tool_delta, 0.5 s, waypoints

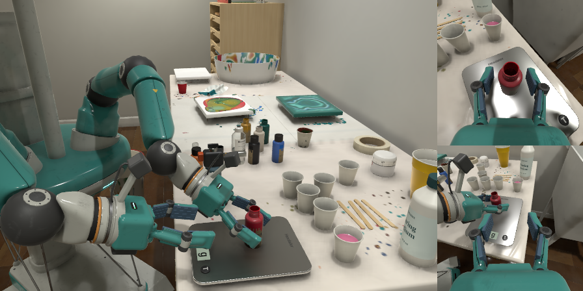R -35 335 441, 86 34 37, 39 0 -92, 64. L 75 416 535, 80 50 -33, -38 0 -92, 60. Camera 473, 0 41 91, 100 1 0

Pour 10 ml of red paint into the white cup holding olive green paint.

R500500500 L507500482
